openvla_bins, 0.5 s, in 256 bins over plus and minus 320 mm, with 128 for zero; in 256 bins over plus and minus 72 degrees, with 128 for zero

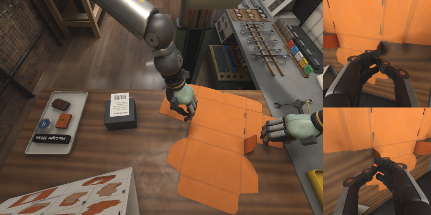R 93 22 571, 32 63 71, 89 4 -45, 0, tips 0 -8 143, 23 2 146, 0 7 148, -23 2 146. L 371 105 530, -37 42 83, 87 46 15, 0, tips 0 4 143, 23 0 145, 0 -8 148, -23 0 145. Base. Camera 612, 2 -52 -86

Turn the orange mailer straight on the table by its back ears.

128 128 128 128 128 128 0 128 129 128 128 128 128 128 128 128 128 128 128 128 128 128 128 128 128 0 128 128 128 128 128 128 128 128 128 128 128 128 128 128 128
